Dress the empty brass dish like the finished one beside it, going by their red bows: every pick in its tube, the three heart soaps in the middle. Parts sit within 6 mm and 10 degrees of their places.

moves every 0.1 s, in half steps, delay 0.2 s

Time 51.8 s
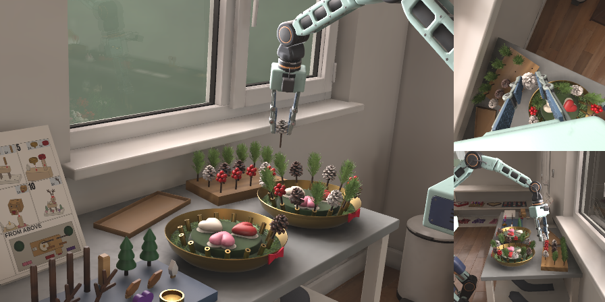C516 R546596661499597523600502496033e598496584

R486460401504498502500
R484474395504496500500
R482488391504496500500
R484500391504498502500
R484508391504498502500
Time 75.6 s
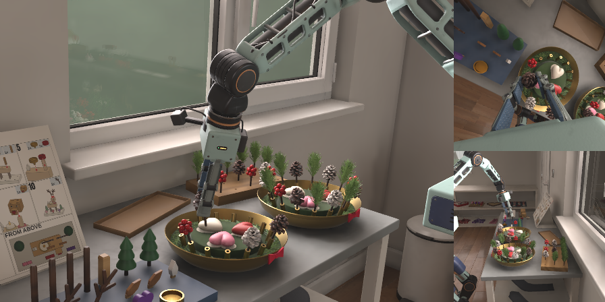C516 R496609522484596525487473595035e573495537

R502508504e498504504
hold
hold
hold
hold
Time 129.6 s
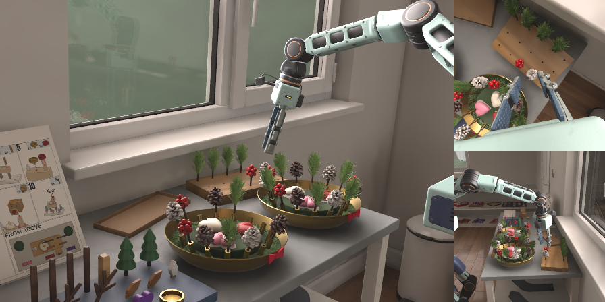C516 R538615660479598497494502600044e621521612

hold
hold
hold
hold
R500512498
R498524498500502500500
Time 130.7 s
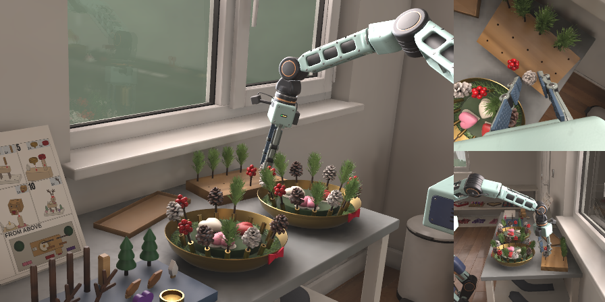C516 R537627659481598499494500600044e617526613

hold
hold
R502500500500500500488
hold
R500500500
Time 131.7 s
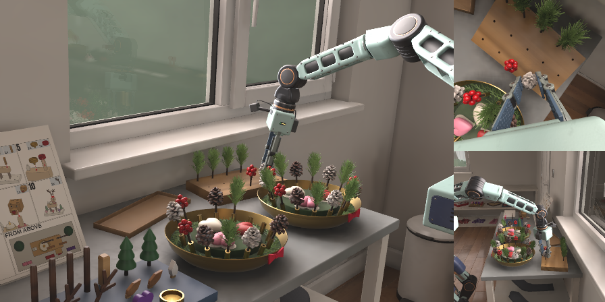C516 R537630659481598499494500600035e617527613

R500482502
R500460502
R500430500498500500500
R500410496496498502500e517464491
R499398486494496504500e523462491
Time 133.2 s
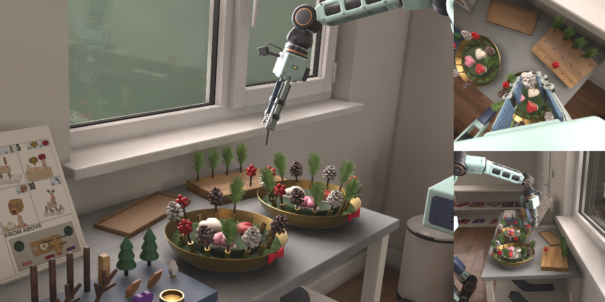C516 R535587626472595486486510598034e631498601

R490510397492494506500
R490524399492494506500
R486536403492494506500
R483552411492494506500
R484566423492494506500
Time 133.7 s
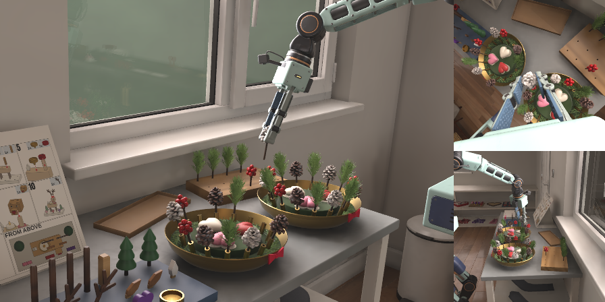C516 R532592595468592477479517596034e633492596

R483578439492496506500
R483584451492496506500
R486568469496496506500e476544529
R493546484
R498524494500500500500
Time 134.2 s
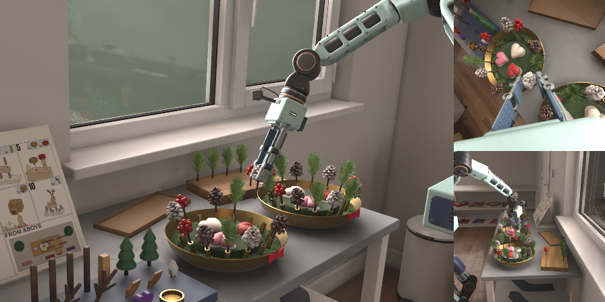C516 R528610580466589470474522594034e626499601

hold
hold
hold
hold
hold
hold
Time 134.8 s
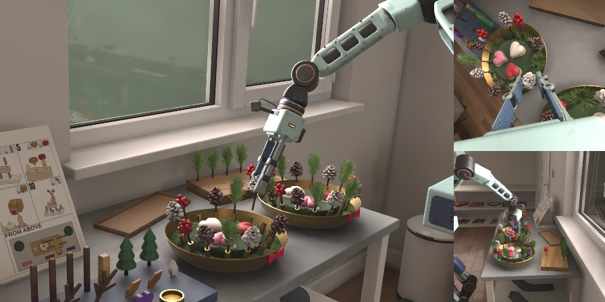C516 R527615579465589470474522594034e624503603

hold
R498510496502500502500
R498520492
R498520494502502502500
R498512498
R500508498
R498508498
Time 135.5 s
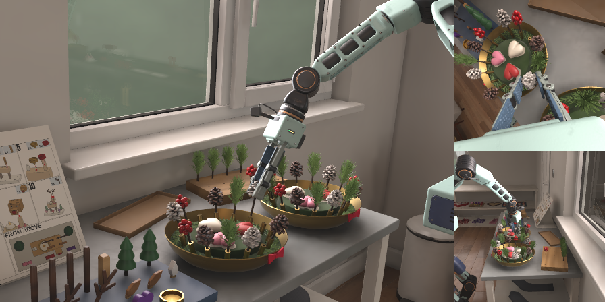C516 R527618578464589471474520594034e622503603

R498506498
hold
hold
R500510496
R498520494
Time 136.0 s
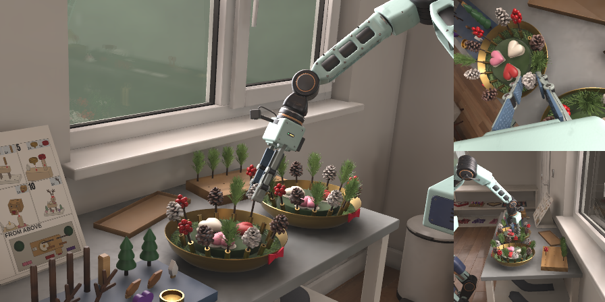C516 R526620578464589471474520594034e621504603

R496522494
R496518496500500500511
R498510498
hold
R500500500
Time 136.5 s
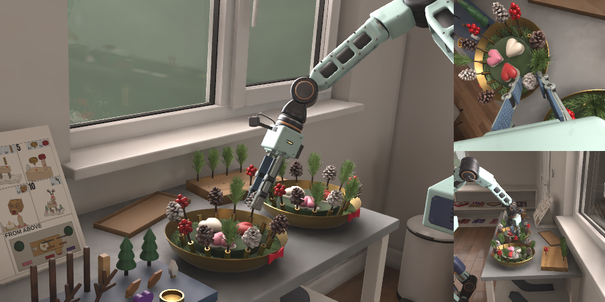C516 R526624576464589471474520594042e619506604

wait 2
R506480506
R511456515500502500504
R518428527502520500500
R524412539502540500500
R521412555504552502500
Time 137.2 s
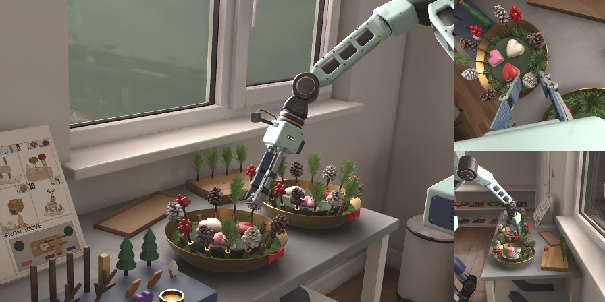C516 R527618578463589472477520595047e624499601

R516422575506558500500
R507442593504558498500
R498460602504558498500
R490480612506558498500
R486494609506556498500
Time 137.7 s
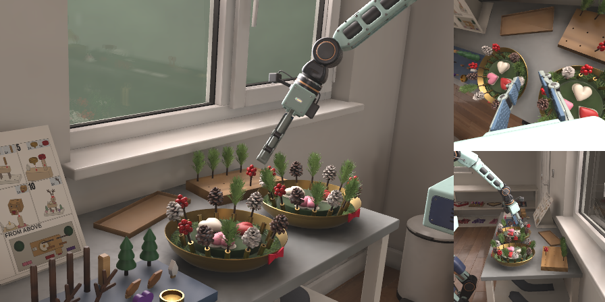C516 R531598598455589498527516595050e629480582

R484506611506558498500
R482514609506558496500e415512475
R478518609508558494500e407526481
R478522609508558494500
R478524609506558494500
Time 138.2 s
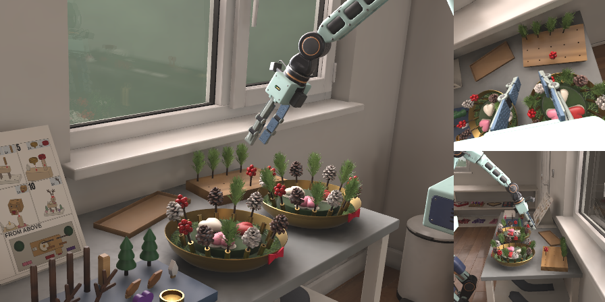C516 R528597625461589523569512572050e614480576

R480526609506558494500
R480526609506560492500
R480526607506558492500
R483526593504550494500
R485528581504544494500
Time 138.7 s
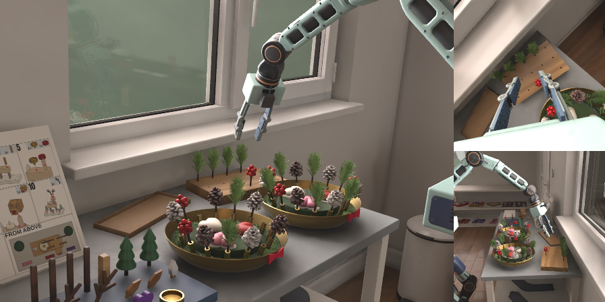C516 R522602655485589542597505524050e590495577

R488530569504538496500
R493534552502532496500
R500534536502526496500
R499522518502514498500
R498508506
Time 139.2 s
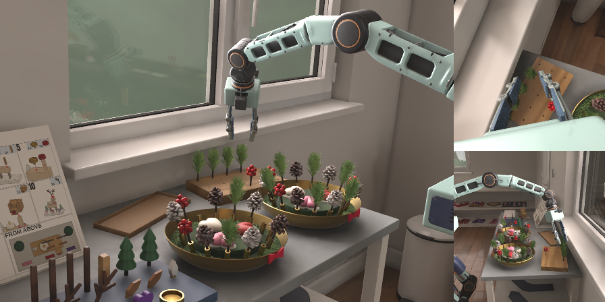C516 R518609675507589545599500484050e576527586

hold
hold
hold
hold
hold
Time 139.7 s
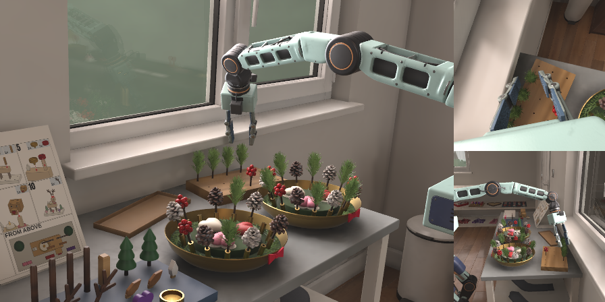C516 R518612678511589545598499478050e575536588

R500502500
R504510502
R508522506502500502500
R507536510
R505544510
R503542510
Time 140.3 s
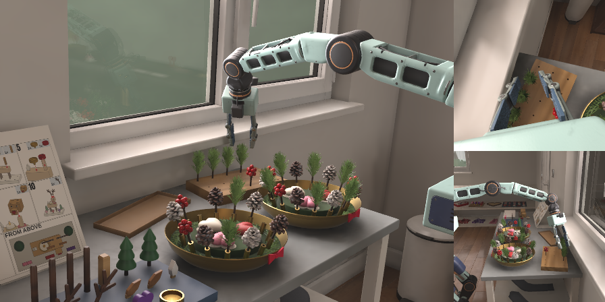C516 R519616679510588546598501478050e575536588

R502530508
R500514504
R498504500
hold
R500500500500502500486
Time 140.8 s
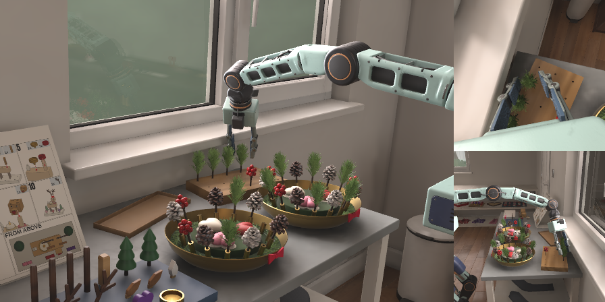C516 R519623681510588546598501478050e575542590

hold
hold
hold
hold
hold
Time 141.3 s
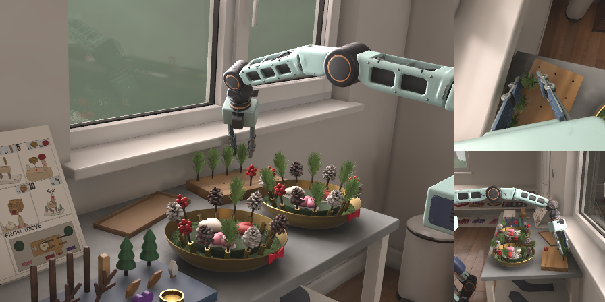C516 R519623681510588546597501478038e575543590

R500480500500500500497
R500456500
R500424498500498500500
R500404494502498502500
R501392484504496504500
R502394472
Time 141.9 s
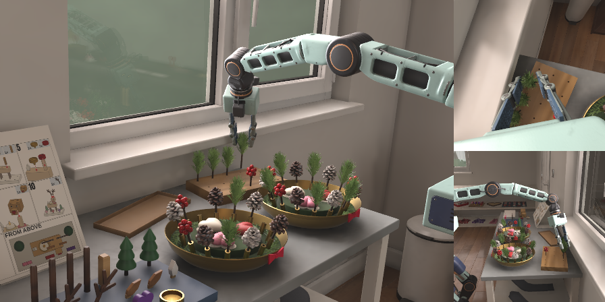C516 R519611680509588546598501478037e575537589

R505402452502498502500
R508416434504496502500
R509434414504496504500e530390434
R512450401504498504500e534400428
R514470393502498502500
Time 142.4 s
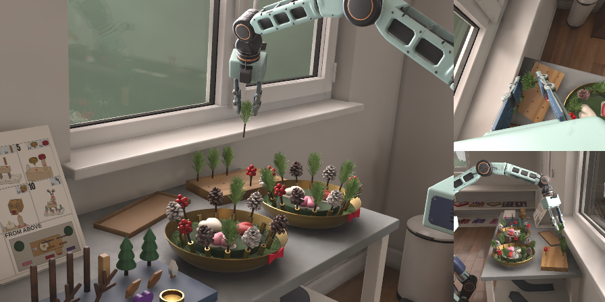C516 R521585668504586550598505482037e580507578

R514486391502496502500
R514498389502496502500
R514504391502498502500
R514512389502498502500
R514516391504498502500
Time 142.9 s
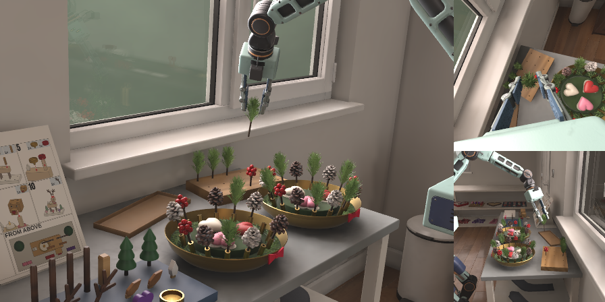C516 R525579635498585553598511486037e590482553

R514518391504498502500
R514516391502496502500
R514518391502496502500
R514518391502498502500
R512518389502498502500
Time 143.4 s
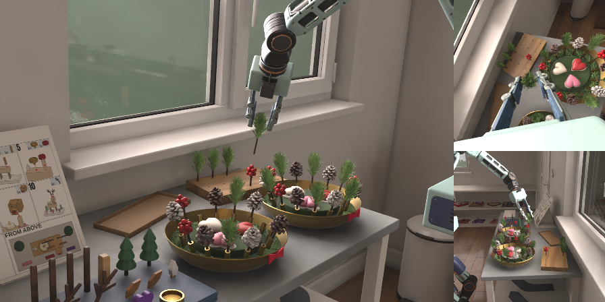C516 R528583609494583556598514489037e595476539

R514516391502498502500
R514516391504496504500
R514518391
R514518391502498502500
R514518393502498504500
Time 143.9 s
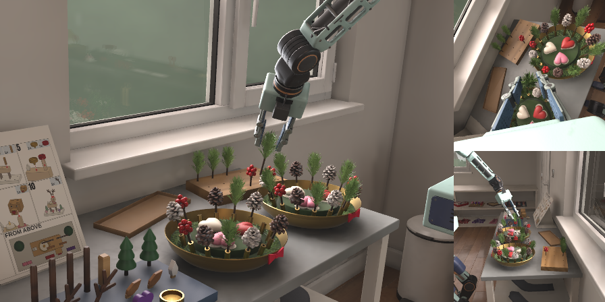C516 R532588579489580559598518493037e601472526

R514518391504496504500
R514518391504496502500
R514520391502498502500
R512524395502498504500e490512463
R507542406502496504500
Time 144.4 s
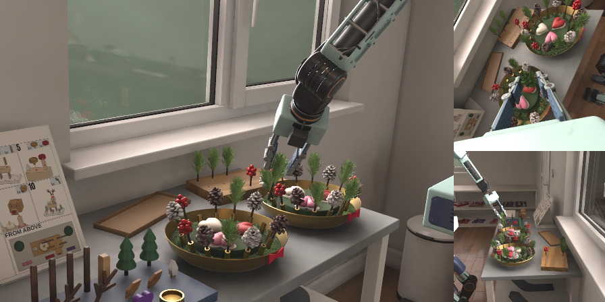C516 R536593546484577561597522497037e603473512

R500560424502496502500
R494564458502498500500
R491552487
R494528504
R498508504498498502500
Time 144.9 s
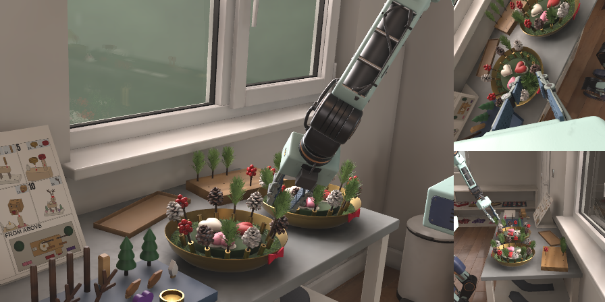C516 R536606530482575563597524500037e596480502

hold
R500500500500500500500
hold
hold
hold
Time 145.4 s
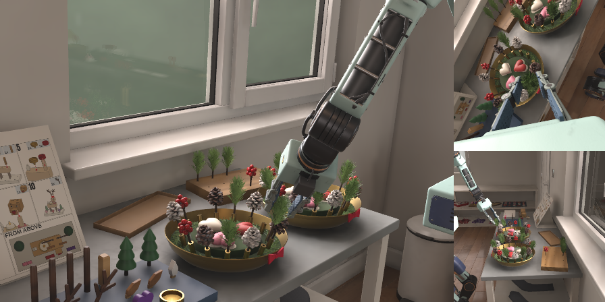C516 R536608530481575563597525500037e594482500

hold
R496502502
R492504502502500500500
R492508504
R496510502
R498510502
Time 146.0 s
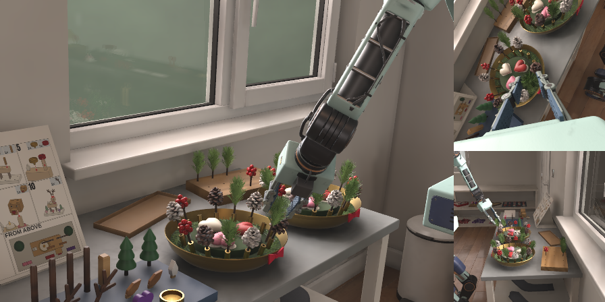C516 R535609530481575564597525500037e593482500

R498508502
R498508502
R498508502
R498506500
hold
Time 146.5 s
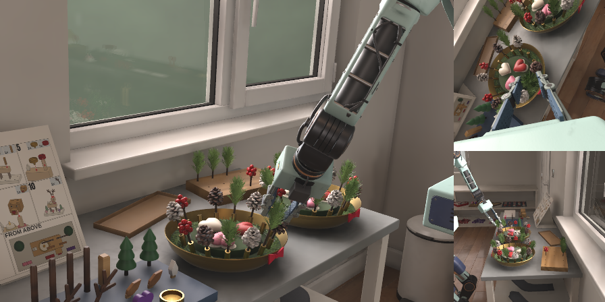C516 R534611531481575564597525500037e591484499

hold
hold
R498510502
R496520506
R496522506
R496518504500500500511
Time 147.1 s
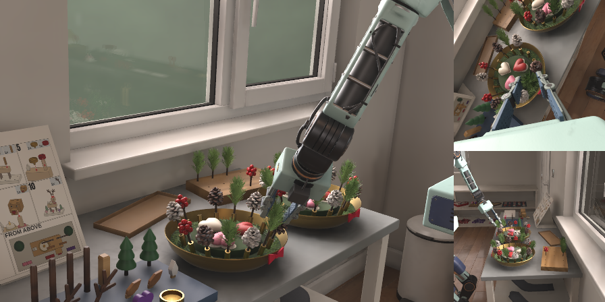C516 R533613531481575563597525500037e589486498

R498510502
hold
hold
hold
hold
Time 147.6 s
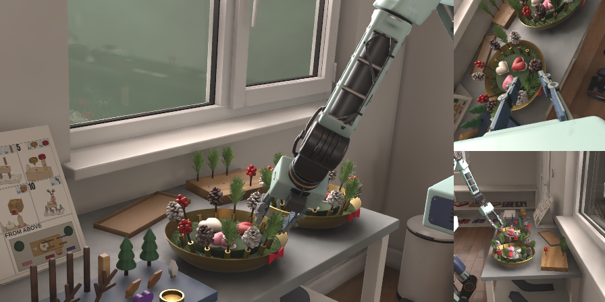C516 R533616532481575564597525500048e588488497

R505482490
R509460484
R513434489500492496500
R512422505500482494500
R501442548500476494500
R491474588500472492500
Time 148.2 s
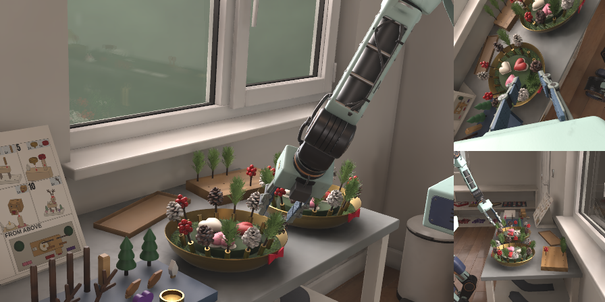C516 R534608530480575563597524503048e593482500

R484494605500472492500
R484498609500472494500
R484500607500472494500
R484502607500472492500
R484502607498472492500
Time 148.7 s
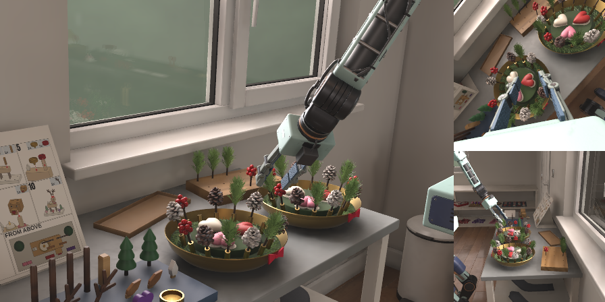C516 R532600552469577556595518527048e601473513

R486502605498470492500
R486500607500470494500
R486502607500472494500
R486502603500474494500
R484500599500474494500
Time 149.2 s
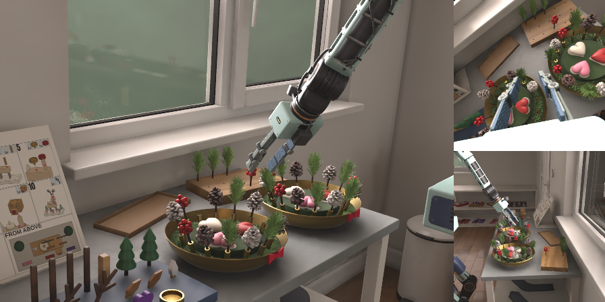C516 R528601581461580546585511552048e599473526

R484500599500472494500
R484500601498472494500
R484498603498472494500
R484498607500470494500
R484500609500470494500e496536576
